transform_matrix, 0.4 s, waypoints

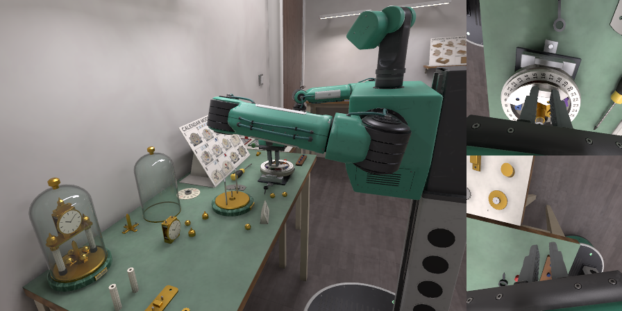R 427 -523 955, 0 0 -100, -91 -42 0, 16. L 453 -141 930, 0 -12 -99, 100 0 0, 19. Base. Camera 108 936 1383, 42 -84 -34, -90 -43 -7
right matrix: 0.418 -0.909 -0.002 0.427 -0.909 -0.418 -0.001 -0.523 0.000 0.002 -1.000 0.955; gripper: 0.016
left matrix: 0.002 1.000 -0.002 0.453 0.993 -0.002 -0.120 -0.141 -0.120 -0.002 -0.993 0.930; gripper: 0.019
base: 0.000 0.000 0.000

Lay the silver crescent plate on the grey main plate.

right matrix: 0.418 -0.909 -0.002 0.427 -0.909 -0.418 -0.002 -0.523 0.001 0.002 -1.000 0.955
left matrix: 0.000 1.000 0.000 0.453 0.993 0.000 -0.119 -0.141 -0.119 0.000 -0.993 0.921; gripper: 0.000
